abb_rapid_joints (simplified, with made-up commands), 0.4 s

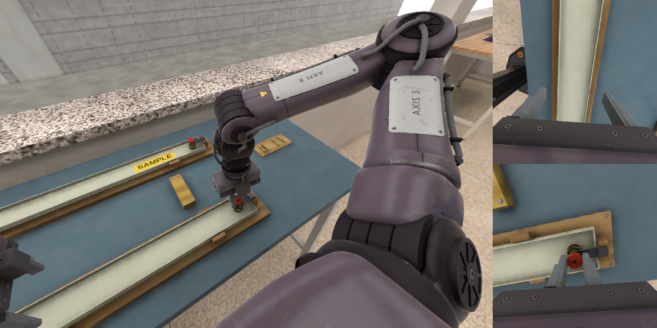R joints -44 124 43 129 -70 14 169, 377 -251 55, 0 0 -100, -24 -97 0, 24. L joints 129 41 -120 116 -75 24 64, 430 176 113, 0 0 -100, 99 -12 0, 92. Torso joints 770. Base. Camera 117 -54 525, 53 -47 -70, -66 -75 0
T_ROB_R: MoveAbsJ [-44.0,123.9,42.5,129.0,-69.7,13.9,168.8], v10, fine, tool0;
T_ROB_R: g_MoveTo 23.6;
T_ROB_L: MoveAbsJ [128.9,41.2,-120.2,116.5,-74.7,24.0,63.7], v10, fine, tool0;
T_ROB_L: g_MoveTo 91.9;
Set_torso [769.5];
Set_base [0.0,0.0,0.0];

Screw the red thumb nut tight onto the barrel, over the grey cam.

T_ROB_R: MoveAbsJ [-42.2,125.1,40.3,129.2,-68.2,14.5,145.9], v30, fine, tool0;
T_ROB_R: g_MoveTo 38.6;
T_ROB_L: MoveAbsJ [129.0,41.3,-120.2,116.6,-74.7,24.0,63.8], v10, fine, tool0;
